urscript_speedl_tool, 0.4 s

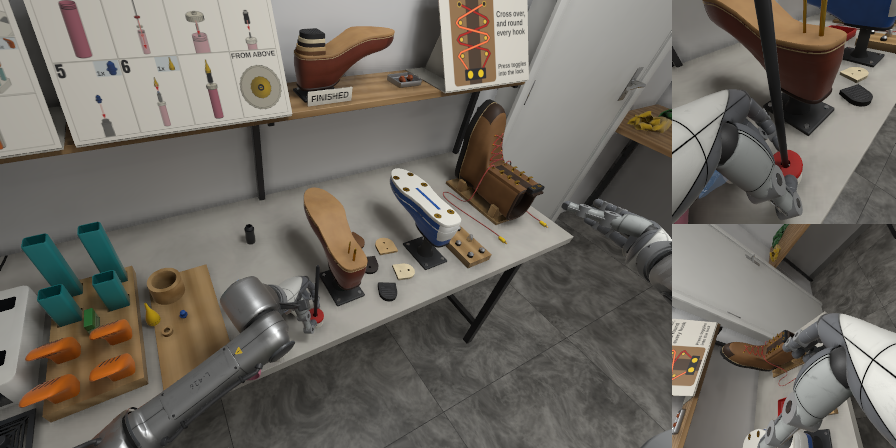R 479 360 483, -48 12 87, 83 37 41, 104, tips 9 -10 133, 25 112 135, 7 113 135, -11 113 131. L 4 684 449, 48 87 -4, -6 -2 -100, 20, tips 15 -21 122, 18 -68 124, 7 -47 70, -11 -45 62. Base. Camera 713, 5 67 74, 100 -7 0

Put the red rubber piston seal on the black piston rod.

speedl(in_tool([0.000, 0.000, 0.000, 0.00, 0.00, 0.00]), a=5) # right
rq_move(0) # right
set_thumb([0.000, 0.000, 0.000]) # right
set_index([0.000, 0.000, 0.000]) # right
set_middle([0.000, 0.000, 0.000]) # right
set_ring([0.000, 0.000, 0.000]) # right
speedl(in_tool([-0.015, -0.002, 0.024, 0.00, 0.00, 0.00]), a=5) # left
rq_move(242) # left
set_thumb([-0.002, 0.000, 0.000]) # left
set_index([0.000, 0.000, 0.000]) # left
set_middle([0.000, 0.000, 0.003]) # left
set_ring([0.000, 0.001, 0.002]) # left
set_base([0.000, 0.000, 0.000])
